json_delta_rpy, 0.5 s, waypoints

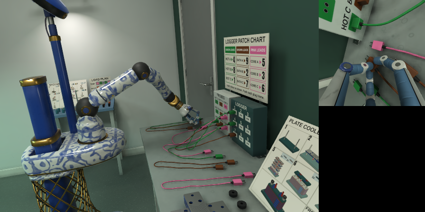R 704 166 36, 67 -19 -72, -70 19 -69, 11, tips 0 -5 139, 17 3 144, -18 3 145. Base. Camera 257 -1191 547, 14 95 -26, 98 -18 -10

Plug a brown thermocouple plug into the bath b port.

{"arm": {"position": {"x": 23.5, "y": -95.5, "z": 58.3}, "rotation": {"roll": -0.8, "pitch": -3.2, "yaw": 9.5}, "grip": 0.00, "thumb": {"thumb_x": 0.0, "thumb_y": 3.9, "thumb_z": -1.8}, "index": {"index_x": -29.0, "index_y": -9.0, "index_z": -18.5}, "middle": {"middle_x": 29.0, "middle_y": -8.5, "middle_z": -18.0}}}
